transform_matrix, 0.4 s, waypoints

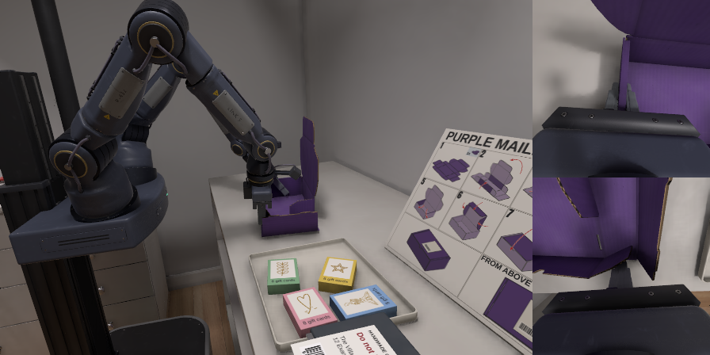R 453 -183 42, -2 25 -97, -13 -96 -24, 0. L 576 78 25, 58 -8 -81, -13 -99 0, 9. Base. Camera 355 -976 387, 14 95 -28, 98 -17 -8
right matrix: 0.992 -0.126 -0.022 0.453 -0.116 -0.962 0.247 -0.183 -0.052 -0.242 -0.969 0.042; gripper: 0.000
left matrix: 0.807 -0.133 0.575 0.576 -0.109 -0.991 -0.077 0.078 0.580 -0.001 -0.814 0.025; gripper: 0.009
base: 0.000 0.000 0.000

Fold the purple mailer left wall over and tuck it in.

right matrix: 0.992 -0.125 -0.021 0.501 -0.116 -0.962 0.245 -0.149 -0.051 -0.241 -0.969 0.039
left matrix: 0.800 -0.131 0.585 0.577 -0.106 -0.991 -0.076 0.078 0.590 -0.001 -0.807 0.022
